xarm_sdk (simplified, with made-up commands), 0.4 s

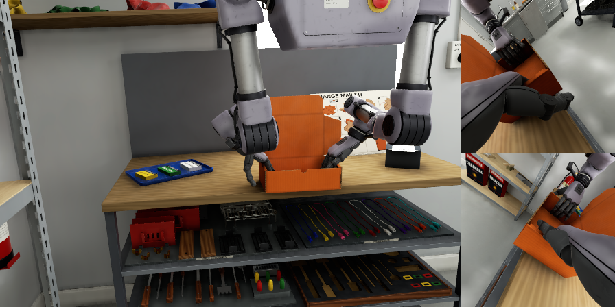R 323 -149 825, 0 -4 -100, 7 100 -4, 0, tips 56 104 74, 24 82 125, 5 82 130, -14 82 122, -39 99 105. L 338 140 824, 0 4 -100, 3 100 4, 38, tips 77 -29 107, 24 -82 125, 5 -83 126, -14 -83 122, -40 -103 103. Base. Camera -854 327 1214, 97 -8 -23, -10 -99 -4
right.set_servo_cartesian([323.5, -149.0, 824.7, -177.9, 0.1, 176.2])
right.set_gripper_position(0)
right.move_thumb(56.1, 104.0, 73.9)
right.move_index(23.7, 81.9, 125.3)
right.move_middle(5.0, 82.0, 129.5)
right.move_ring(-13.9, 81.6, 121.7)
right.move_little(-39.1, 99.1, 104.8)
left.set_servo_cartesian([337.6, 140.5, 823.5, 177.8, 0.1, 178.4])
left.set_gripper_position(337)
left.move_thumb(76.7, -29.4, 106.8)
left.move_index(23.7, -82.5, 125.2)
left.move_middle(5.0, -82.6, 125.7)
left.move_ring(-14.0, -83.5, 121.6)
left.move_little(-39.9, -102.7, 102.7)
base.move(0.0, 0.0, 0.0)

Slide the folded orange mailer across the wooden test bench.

right.set_servo_cartesian([373.3, -146.8, 824.4, -178.0, -0.2, 176.3])
right.move_thumb(55.0, 104.7, 74.0)
right.move_index(23.4, 77.9, 125.1)
right.move_middle(5.0, 74.7, 128.7)
right.move_ring(-13.3, 74.0, 121.2)
right.move_little(-40.7, 109.1, 99.1)
left.set_servo_cartesian([383.8, 150.8, 824.9, 178.3, 0.1, 180.2])
left.set_gripper_position(204)
left.move_thumb(76.6, -29.5, 106.8)
left.move_index(23.6, -77.1, 124.8)
left.move_middle(5.0, -75.0, 124.1)
left.move_ring(-14.1, -84.9, 121.3)
left.move_little(-39.5, -100.7, 103.8)
base.move(-0.2, 0.0, 0.0)
